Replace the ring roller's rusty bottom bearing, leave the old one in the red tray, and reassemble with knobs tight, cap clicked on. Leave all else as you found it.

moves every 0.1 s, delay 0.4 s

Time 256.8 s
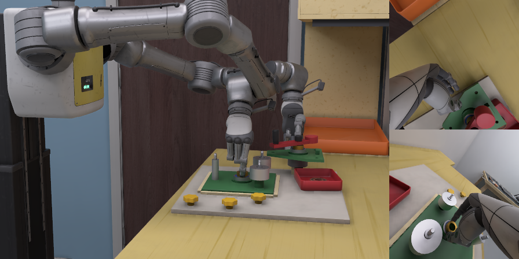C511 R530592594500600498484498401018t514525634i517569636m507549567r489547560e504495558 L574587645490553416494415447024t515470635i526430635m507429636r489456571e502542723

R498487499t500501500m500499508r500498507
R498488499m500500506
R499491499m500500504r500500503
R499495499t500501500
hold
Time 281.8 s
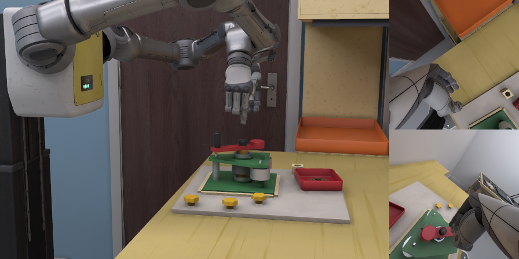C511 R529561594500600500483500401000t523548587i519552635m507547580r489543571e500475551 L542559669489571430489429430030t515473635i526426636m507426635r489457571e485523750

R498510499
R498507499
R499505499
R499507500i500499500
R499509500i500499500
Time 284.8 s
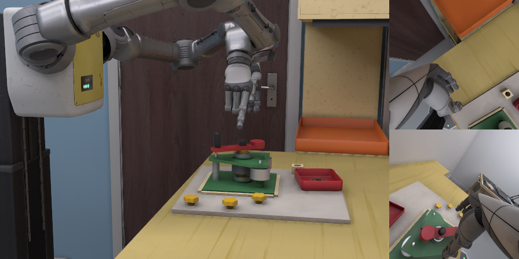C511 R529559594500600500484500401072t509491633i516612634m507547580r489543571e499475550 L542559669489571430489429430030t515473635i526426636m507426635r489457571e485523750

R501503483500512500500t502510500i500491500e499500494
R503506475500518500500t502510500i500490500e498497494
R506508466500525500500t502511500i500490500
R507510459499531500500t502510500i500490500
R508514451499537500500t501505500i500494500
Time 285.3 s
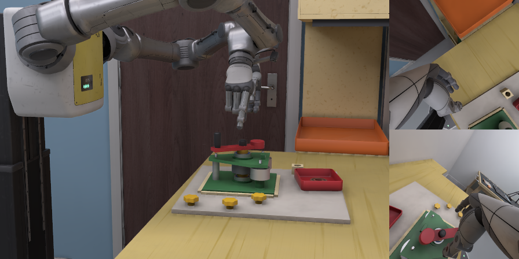C511 R529560591500600500475500403059t510500634i516603635m507547580r489543571e499475549 L542559669489571430489429430030t515473635i526426636m507426635r489457571e485523750

R509517448499540500500t501504500i500494500
R507524452500536500500t500503500i500495500
R506531460500530500500t501517499i501483499m500500497r500500498
R504536472500521500500t500501500i500499500m500500499r501500500
R502538482500514500500t500507499i500493499r500500499
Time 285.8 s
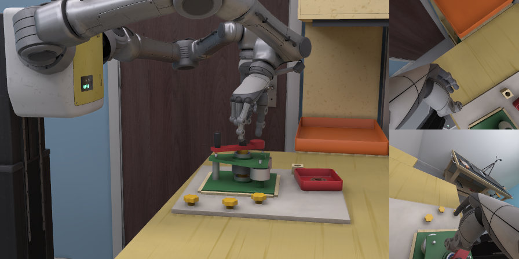C511 R534566569499600499426499433040t512513634i516590635m507547580r489543571e499482535 L542559669489571430489429430030t515473635i526426636m507426635r489457571e485523750

R500536490500508500500t499493500i499507500m500500502r500500501
R499532495
R499523498500501499500
R498514499
R499505499
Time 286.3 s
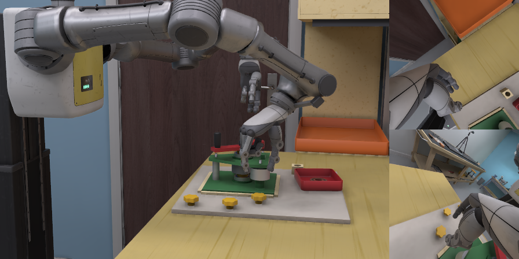C511 R537585556498600499407498464027t514521633i517581635m507547579r489543570e499498527 L542559669489571430489429430030t515473635i526426636m507426635r489457571e484523750

hold
hold
hold
R498505499t500503500i500497500
R497510499500501500500t501505501i500495501
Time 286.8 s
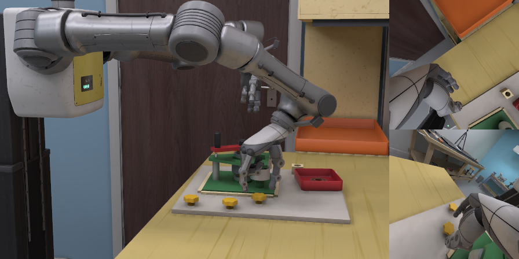C511 R537592556498600499406498465035t513515634i516586635m507547580r489543571e499503528 L542559669489571430489429430030t515473635i526426636m507426635r489457571e484523750

R497513499500502500500e503509506
R497511499500502500500i500495500e503508506
R498506499t500502500i500494500
Rt501503500i500494500
Rt501504500i500495500
Rt501505500i500494500
Rt501505500i500494500
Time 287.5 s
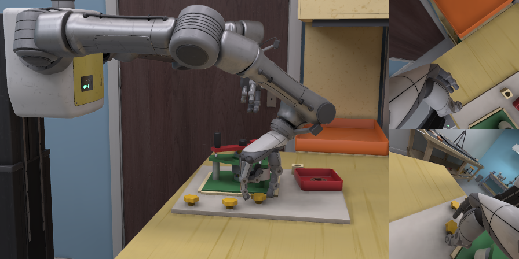C511 R537597555498600499406498467028t514520634i516580636m507547580r489543571e500506529 L542559669489571430489429430030t515473635i526426636m507426635r489457571e485523750

Rt501505500i500494500
Rt501505500i500493500
Rt500504499i500495499
Rt501510497i502489496m500500497r500500498
Rt501517495i502484494r500500497
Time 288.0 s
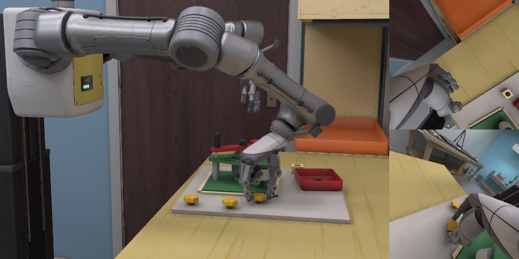C511 R537597555498600499406498467017t514526634i516572636m507547580r489543571e500506529 L542559669489571430489429430030t515473635i526426636m507426635r489457571e484523750

Rt502519495i503483494m500500496r500500497
Rt501518495m500500497r500500497
R498495500t501518495m500500497r500500497
R498488500t501518496m500500497r500500497
R499477499t501518496m500500497r500501497
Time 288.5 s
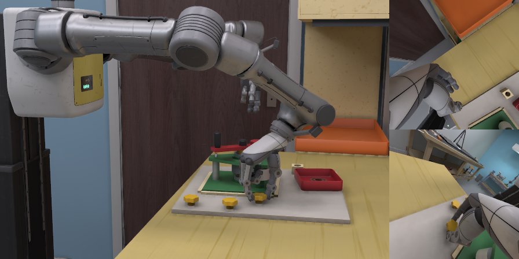C511 R537597555498600499406498467015t515527634i516569635m507547578r489543569e500506529 L542559669489571430489429430030t515473635i526426636m507426635r489457571e484523750

R499467500500499500500t501518496m500500497r500501497
R499459501500493500500t502518495m500500497r500501497
R499455504500485500500t502518495m500500497r500501497
R500460508500473500500t502518495m500500497
R500470511500461500500t502517496m500501497r500501499
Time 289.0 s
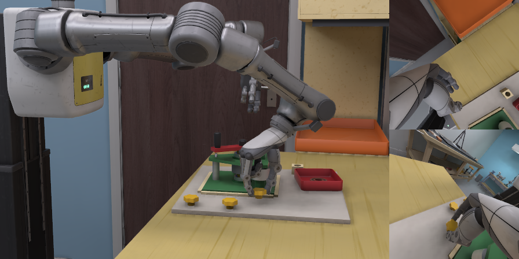C511 R537591555498600499406498467015t515527634i517569635m507547573r489544564e499500527 L542559669489571430489429430030t515473635i526426636m507426635r489457571e484523750

R501482514500452501500t502517496r500501499
R501491515499447500500t502518495
R501496515499445500500t502518495e498475515
R501497515500444500500t502518495e495474509
R501496515500444500500t502517495
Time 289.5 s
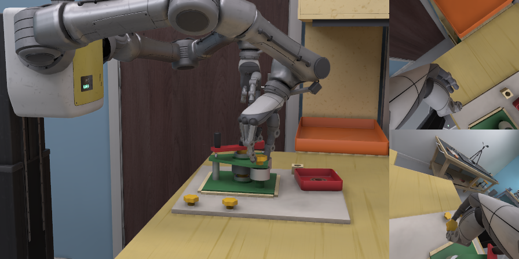C511 R537572559499600499430499428015t515528634i517569635m507548568r489546561e498483531 L542559669489571430489429430030t515473635i526426636m507426635r489457571e484523750

R501496515500445500500t502517496
R501497515500445499500t502518495
R501497515500445499500t502518495
R501497515501444500500t502518495e485486477
R501496514501445500500t502518496e483489473
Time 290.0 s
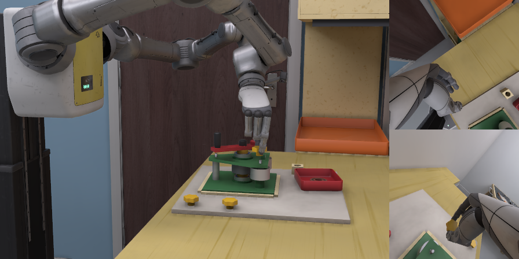C511 R538570568500600498523498403015t515528634i517569635m507548568r489546560e495470534 L542559669489571430489429430030t515473635i526426636m507426635r489457571e485523750

R500496513501448500500t502517496e484495472
R500497512501453500500t502518496e485499472
R501499509501463500500t502518495e490501479
R501503505502474499500e494504486
R501509502502486500500e500508493
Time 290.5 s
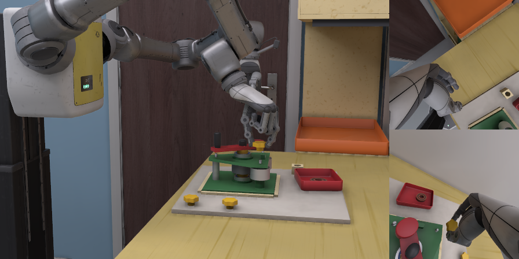C511 R539569576502600498594498467015t515528634i517569635m507548568r489546560e487463522 L542559669489570430489429430030t515473635i526426636m507426635r489457571e485523750

R500514500501495500500
R499514499501499500500
R499510499
R499505499
R498501499
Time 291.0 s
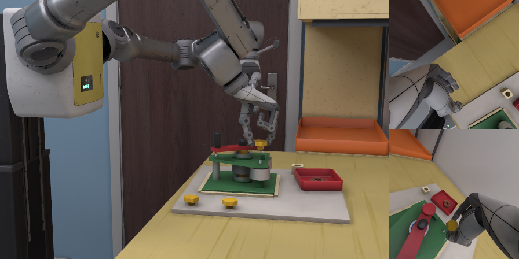C511 R540571580502600500598498518015t515528634i517569635m507548568r489546560e485465516 L542559669489571430489429430030t515473635i526426636m507426635r489457571e485523750

hold
hold
R499501500
R499503500
R499503500
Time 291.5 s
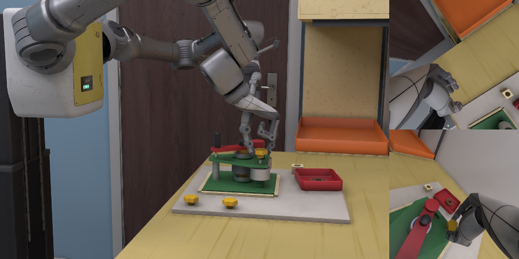C511 R540575580502600501598498518015t515528634i517569635m507548568r489546560e486467516 L542559669489571430489429430030t515473635i526426636m507426635r489457571e485523750

R499503499
R499503499
R499502499500502500500
R499501500500514500500
R499501500500527500500
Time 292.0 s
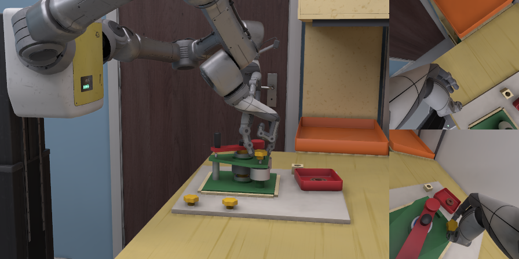C511 R540576580502600501598498518015t515528634i517569635m507548568r489546560e486468516 L542559669489571430489429430030t515473635i526426636m507426635r489457571e485523750

R499500500500535500500
R498499499500537500500e516507528
R498499500499537500500
R499499500499534500500
R499499500499522499500
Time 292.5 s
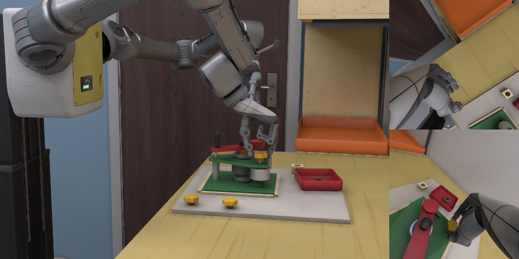C511 R540578580502600500600498493015t515528634i517569635m507548568r489546560e490472521 L542559669489571430489429430030t515473635i526426636m507426635r489457571e485523750

hold
hold
hold
R499499499500519500500
R500499498501538500500
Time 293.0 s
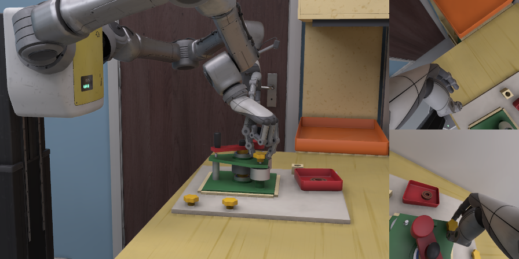C511 R540578580502600499583497444015t515528634i517570635m507548568r489546560e495474531 L542559669489571430489429430030t515473635i526426636m507426635r489457571e485523750

R499499498500550500500
R499499498500554500500
R499499498500557500500
R498499498500558500500
R498500498500558500500
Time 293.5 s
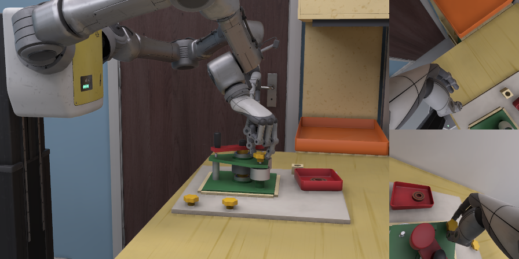C511 R540578580502600499559498419015t515528634i517570635m507548568r489546560e499479538 L542559669489571430489429430030t515473635i526426636m507426635r489457571e485523750

R498500499500558500500e506530510
R498499499500558500500e504522508
R498499499501558500500
R498499499501558500500
R498499499501558500500e497522479
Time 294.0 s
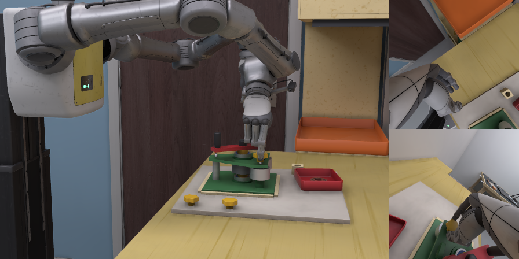C511 R540578579500600498461498408015t515528634i517570635m507548568r489546560e503493545 L542559669489571430489429430030t515473635i526426636m507426635r489457571e485523750

R498500499501558500500
R498499499500557500500
R499499499501557499500
R499500500501558499500
R499500499501558499500
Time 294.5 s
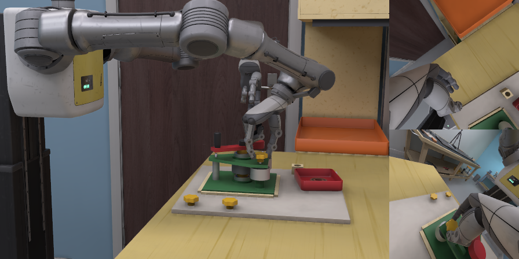C511 R540578580498600499401498488015t515528634i517570635m507548568r489546560e502503537 L542559669489571430489429430030t515473635i526426636m507426635r489457571e484523750

R499499499501558499500e472496448
R499499499501558499500
R499500499501558499500
R500500499501557499500
R500499499501557498500
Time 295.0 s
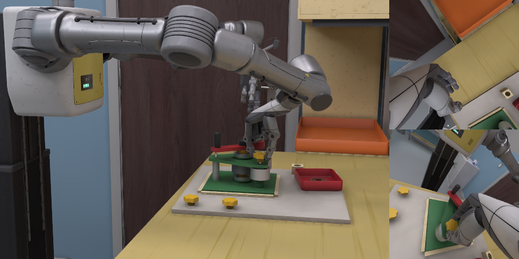C511 R540578580499600500439499579015t515528634i517570635m507548568r489546560e492504511 L542559669489571430489429430030t515473635i526426636m507426635r489457571e484523750

R499500500501553498500
R499500501501548498500
R499499501500541499500
R499499500500531499500e514438560
R499498500500523499500t504518496i501484496e509461547
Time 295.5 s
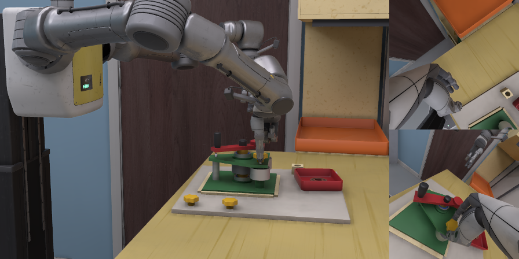C511 R540578580500600501537499593015t515528634i517570635m507548568r489546560e481488499 L542559669489571430489429430030t515473635i526426636m507426635r489457571e484523750

R499498499499521499500e505482527
R499499498499521499500e504491518
R498500497499522499500e505494517
R499499499499529499500e507494523
R499500499499535500500e509498523
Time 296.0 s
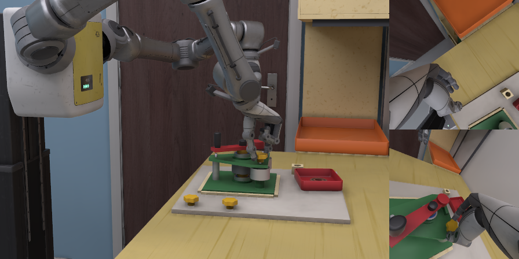C511 R540578581501600503584497555016t515527634i517568635m507548567r489546560e485461521 L542559669489570430489429430030t515473635i526426636m507426635r489457571e485523750

R498500498498525500500
R498500498
hold
hold
R498500498500499500500t503514497i502488497e501506494
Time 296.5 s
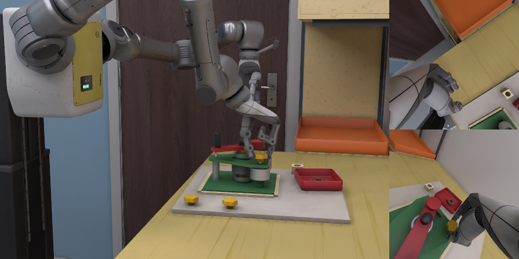C511 R540578580502600501600498508015t515527634i516569636m507548567r489546560e488458531 L542559669489571430489429430030t515473635i526426636m507426635r489457571e485523750

R498500499501498500500t501505499i501496499e500508490
R498500499501497500500t500499500i500500499e500506492
R498500499500497500500i499500500e500504495
R498499499500496500500t500499500i499500500e500503496
R498498500500492500500t500499500i500501500
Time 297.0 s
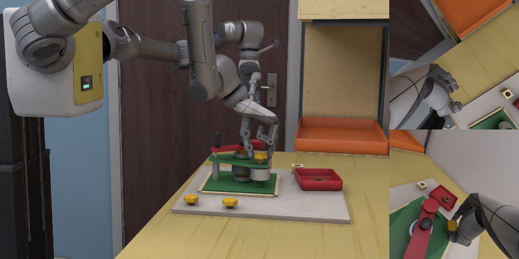C511 R540578580502600500600498505015t515527634i516570636m507548567r489546560e488459529 L542559669489571430489429430030t515473635i526426636m507426635r489457571e485523750

R498497500501478500500t499497500i500502500
R498498500501462500500t499494500i500507499m500499503r500499503
R497498499501449500500t499492500i501510499m500499505r500498506
R497499498500442500500i500508500m500500506r500498508
R498499497500440500500t500498500i500504500m500500507r500498507
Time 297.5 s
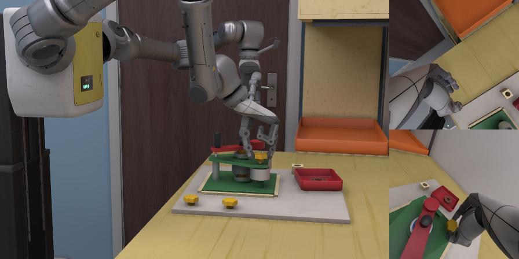C511 R540578580502600500599498511019t514526634i516572636m507548567r489546560e487459527 L542559669489571430489429430030t515473635i526426636m507426635r489457571e485523750

R499499497501440500500t500501500m500500507r500499505
R499499497501440501500
R499499498501440501500m500500503
R499499499500440501500
R499499500500440501500r500500501
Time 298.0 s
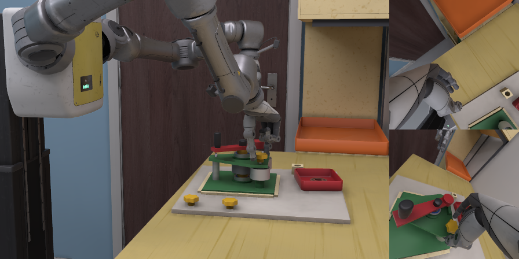C511 R540577580502600501546499589031t513518634i516582635m507547576r489543569e483478505 L542559669489571430489429430030t515473635i526426636m507426635r489457571e484523750

R499499500500439501500
R499499500500440501500
R499499500499440501500
R499499500499440500500
R499498501499439500500e515501556
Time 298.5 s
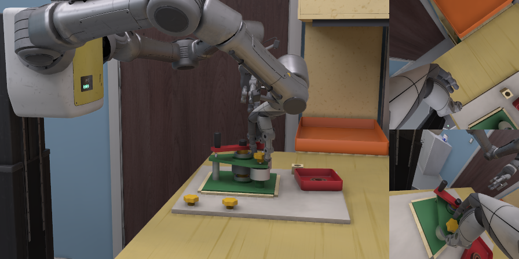C511 R540577579500600502444498583030t513519634i516582635m507547580r489543571e495491519 L542559669489571430489429430030t515473635i526426636m507426635r489457571e485523750

R499498500498440500500
R498498501498440500500
R498499500498440500500e501480534
R499498500499440500500
R499498500499440500500
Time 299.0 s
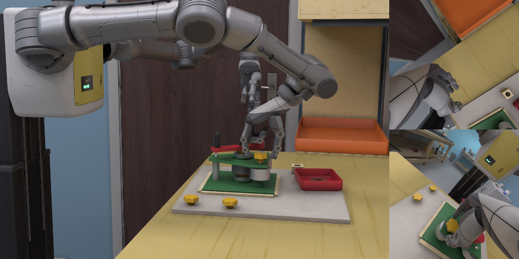C511 R540578580498600501400499490030t513519634i516582635m507547580r489543572e502492545 L542559669489571430489429430030t515473635i526426636m507426635r489457571e485523750

R498498500499440500500
R498498500499440499500e491467505
R499498500499440499500
R498498500499440499500
R498499500500441500500
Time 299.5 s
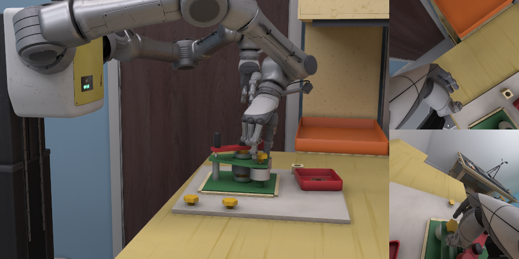C511 R540578580499600499461499408030t513519634i516582635m507547580r489543572e501478554 L542559669489571430489429430030t515473635i526426636m507426635r489457571e485523750

R498499499500441500500e487477479
R498499499500441500500
R497498500500441499500
R497498500500447499500
R498499499500455500500e489494472
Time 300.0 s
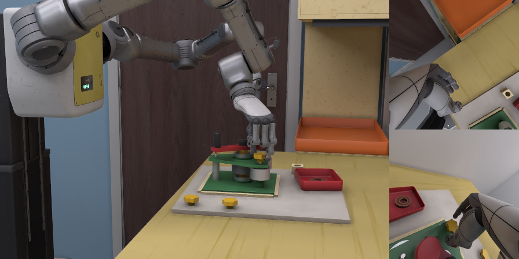C511 R540578580501600499562498422030t513519634i516582635m507547580r489543572e495463548 L542559669489570430489429430030t515473635i526426636m507426635r489457571e485523750

R498499499501473500500
hold
hold
hold
R499499499500500500500
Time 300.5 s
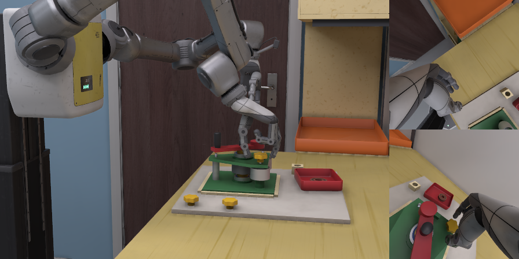C511 R540577580502600499600498503030t513519634i516582635m507547580r489543572e489457534 L542559669489571430489429430030t515473635i526426636m507426635r489457571e485523750

hold
R500500498t501504500i500497500
R501500498500499499500t501505500i500495500
Rt501505500
R499500499500500500500t501505500i500495500
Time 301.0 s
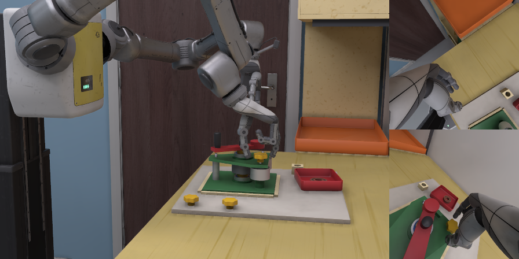C511 R540577580502600500600498506030t513519634i516582635m507547580r489543572e488457533 L542559669489571430489429430030t515473635i526426636m507426635r489457571e485523750

R499500499500501500500t501504500i500495500
Rt501504500i500495500
Rt500500499i500495500
Ri500495500
Ri500495500
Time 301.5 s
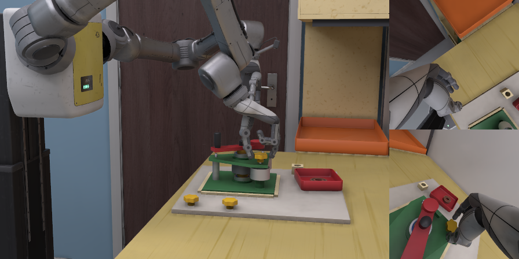C511 R540578580502600500600498507020t514526634i516576635m507547580r489543572e489458533 L542559669489571430489429430030t515473635i526426636m507426635r489457571e485523750

Ri500495500
R498499499501510500500t500504500i500497499r500500499
R498499499501528500500t501509499i501493498m500500498r500501497e509505520
R499500499500544500500t501512498i502490497m500500496r500500497
R499500500499553500500t501511498r500500497
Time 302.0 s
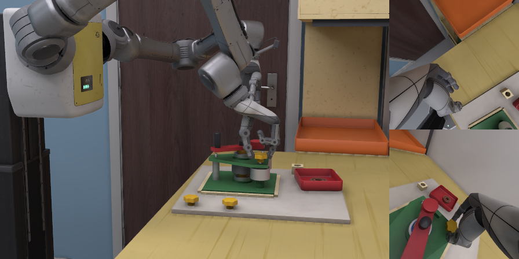C511 R541578580502600500600498506018t514525634i516570636m507547580r489543572e489458533 L542559669489571430489429430030t515473635i526426636m507426635r489457571e485523750

R499500499499557500500t501512498i501489497m500500497r500500497
R499500499500559500500t501512498m500500497r500500497e515522531
R499500499500559500500t501512498m500500497r500500497
R499500499500559500500t501513497m500500497r500501497
R499500499500558500500t501513497m500500497r500501497
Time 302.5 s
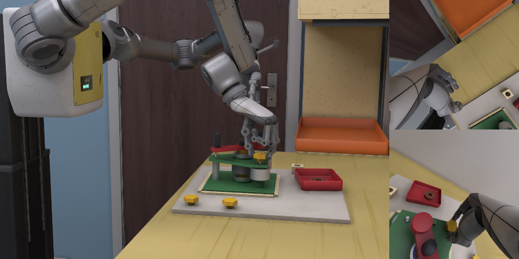C511 R540578579502600499577498436016t515526634i517569635m507547576r489544567e494463546 L542559669489571430489429430030t515473635i526426636m507426635r489457571e485523750

R499500499500559501500t501512497m500500497r500501497
R499500499500559501500t501512498m500500497e510535504
R499500499500559500500t501512498m500500497r500501498
R499500499500558499500t501512498m500501498
R499500499501559499500t501511497r500502499
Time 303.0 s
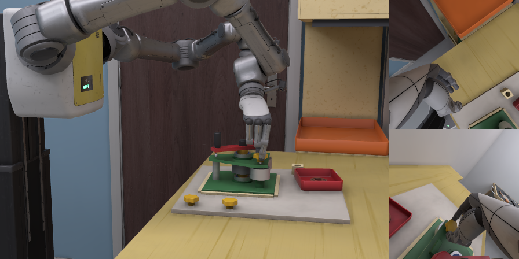C511 R540578579500600498482498402016t515527634i516569635m507548571r489545562e500477554 L542559669489571430489429430030t515473635i526426636m507426635r489457571e485523750

R499500498501559500500t500511497
R499500498501558500500t500511497e499521472
R499500498501558500500t500511498
R499500498501559500500t500511498
R499500498501560500500t500511498i502488497
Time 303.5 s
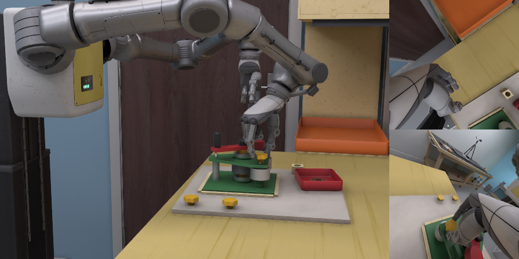C511 R539578580498600499406498467016t515527634i516570636m507549568r489547560e503491547 L542559669489571430489429430030t515473635i526426636m507426635r489457571e485523750

R499500498501560499500t500511498
R499500498501559499500t500511497e477491449
R499500498501559500500t500511497
R499500498501559500500t500511497
R499500498501559499500t500511498
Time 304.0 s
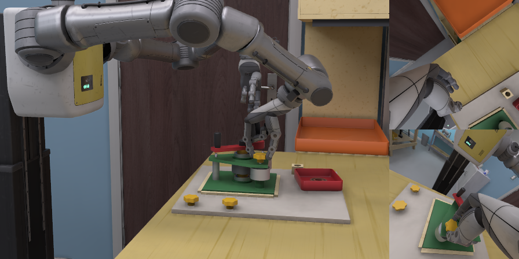C511 R540578580499600500424499565016t515527634i516570636m507549568r489547560e497493524 L542559669489570430489429430030t515473635i526426636m507426635r489457571e485523750

R499500498501560499500t500511498
R499500499501559499500t500511498
R499500499501559499500t500511498
R499500500500559499500t500511497
R499499500500559499500t500511497e511459545
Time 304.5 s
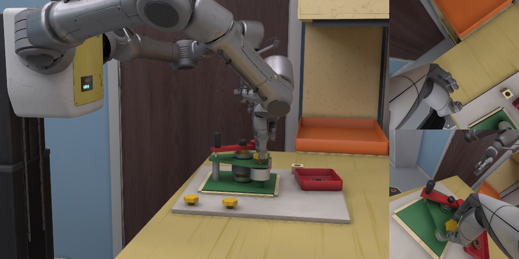C511 R540578580499600501519499598016t515527634i516570636m507549568r489547560e484483505 L542559669489571430489429430030t515473635i526426636m507426635r489457571e484523750

R500499500499559498500t500512498e513478537
R499500498498556499500t500514497e515503524
R497500498498550500500t500514497i501492497e516519514
R497500498498536500500t500514497e513521507
R497500499498518499500t500513497i501490497
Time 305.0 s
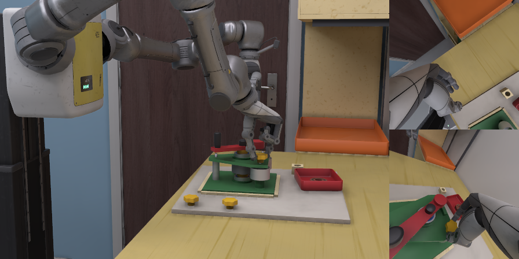C511 R541578581502600503595498532017t514525634i517567635m507549568r489547560e485464518 L542559669489571430489429430030t515473635i526426636m507426635r489457571e485523750

Rt500512497i502489497
Rt500512497
Rt500511498
Rt500506499i501494499
R499499499500499500500t500499500i499500500
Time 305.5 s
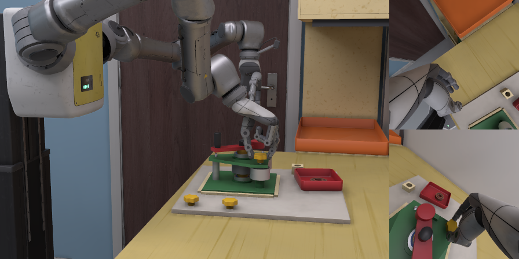C511 R540578580502600500598498480016t515527634i516569635m507549568r489547560e490470521 L542559669489571430489429430030t515473635i526426636m507426635r489457571e485523750

R499499499500498500500
R499500499500497500500t500499500i500501500
R499500499500497500500t500499500
R498498499500496500500t500499500i500501500e498506491
R498497500500487500500t499495500i500505500m500500501e494512480
R497497499500470500500t499492500i500510500m500499505r500498505
